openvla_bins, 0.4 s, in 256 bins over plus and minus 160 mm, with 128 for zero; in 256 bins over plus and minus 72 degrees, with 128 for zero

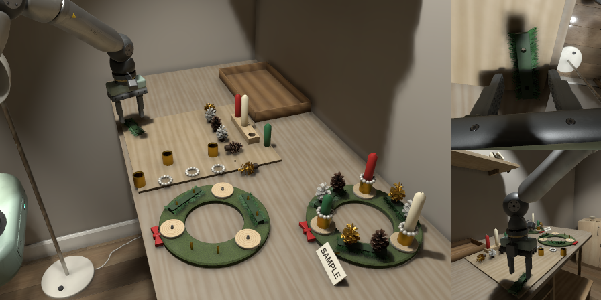R -297 -108 1259, 1 82 57, -84 32 -44, 54. Camera 1572, -1 -82 -57

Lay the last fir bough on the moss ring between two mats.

129 137 135 128 128 128 125
